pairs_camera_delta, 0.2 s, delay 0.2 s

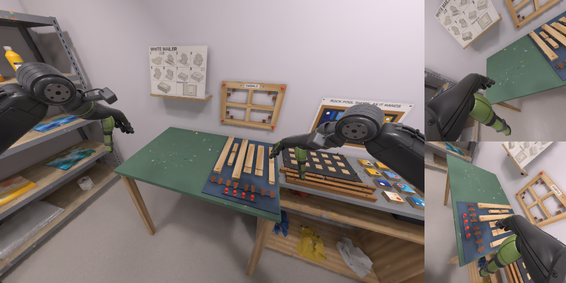R 249 79 477, 0 84 54, -46 -48 75, 96, tips 15 -12 123, 21 106 124, 4 106 125, -13 107 122, -28 104 102. L -308 -8 477, 0 84 55, -5 55 -83, 96, tips 15 12 123, 21 -106 124, 4 -106 125, -13 -107 122, -28 -104 102. Base. Camera 589, 0 -84 -54

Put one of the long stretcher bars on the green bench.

R: position x=-2 y=-1 z=+2 rotation rx=-0.4 ry=+0.2 rz=-0.3 thumb thumb_x=+0 thumb_y=+0 thumb_z=+0 index index_x=+0 index_y=+0 index_z=+0 ring ring_x=+0 ring_y=+0 ring_z=+0 little little_x=+0 little_y=+0 little_z=+0 | L: position x=-1 y=+0 z=+3 rotation rx=-0.1 ry=+0.0 rz=-0.1 | base forward=+67 left=+58 turn_left=+1.5
